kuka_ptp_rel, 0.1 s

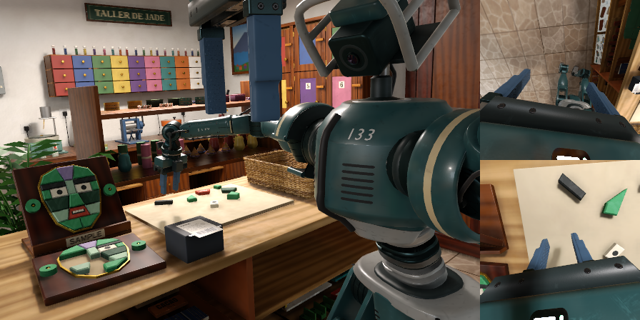R joints 65 99 -71 71 -92 77 35, 307 -729 99, 10 -18 -98, -87 -49 0, 43. L joints -28 141 58 82 134 -109 37, 408 253 423, 0 0 -100, 0 -100 0, 110. Torso joints 377. Base. Camera 528 572 438, -35 -92 -19, -93 36 -5

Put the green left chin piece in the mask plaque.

R: PTP_REL {A1 -0.70, A2 0.36, A3 -0.80, A4 -3.52, A5 1.51, A6 -0.63, A7 -1.03}
